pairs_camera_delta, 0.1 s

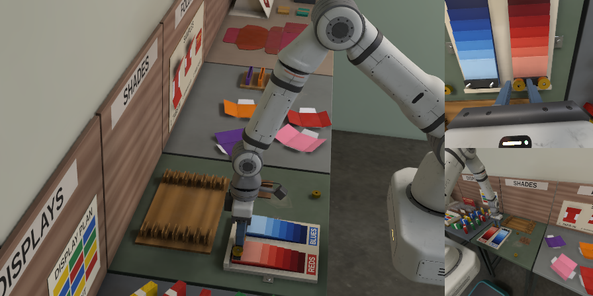R 45 215 1636, -5 86 51, -12 50 -86, 32. Base. Camera 1067, 5 -86 -51

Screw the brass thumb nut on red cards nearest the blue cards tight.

position x=+0 y=+0 z=+0 rotation rx=+1.4 ry=-24.5 rz=-14.6 grip=-1 | base forward=+0 left=+0 turn_left=+0.0
